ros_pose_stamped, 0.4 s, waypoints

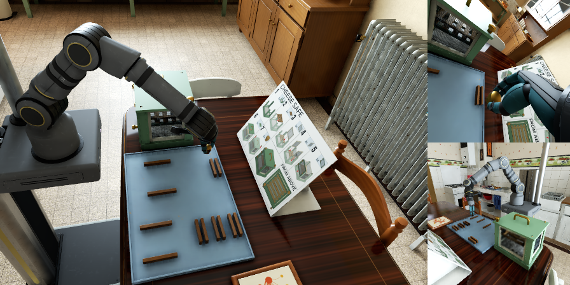R 515 -93 194, 1 0 -100, 58 82 0, 21, tips 13 23 104, 18 57 105, 3 56 106. Base. Camera 311 -773 889, 23 69 -69, 97 -24 8
pose: {position: {x: 0.5150, y: -0.0928, z: 0.1944}, orientation: {x: 0.304, y: 0.953, z: 0.001, w: 0.005}}
gripper: {position: 0.0209}
thumb: {thumb_x: 0.0127, thumb_y: 0.0231, thumb_z: 0.1044}
index: {index_x: 0.0180, index_y: 0.0570, index_z: 0.1054}
middle: {middle_x: 0.0030, middle_y: 0.0561, middle_z: 0.1056}
base: {forward: 0.0000, left: 0.0000, turn_left: 0.000}

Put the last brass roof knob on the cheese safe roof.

pose: {position: {x: 0.4724, y: 0.0111, z: 0.2455}, orientation: {x: 0.028, y: 1.000, z: 0.001, w: 0.000}}
gripper: {position: 0.0062}
thumb: {thumb_x: 0.0127, thumb_y: 0.0351, thumb_z: 0.1014}
index: {index_x: 0.0170, index_y: 0.0498, index_z: 0.1038}
middle: {middle_x: 0.0033, middle_y: 0.0514, middle_z: 0.1041}
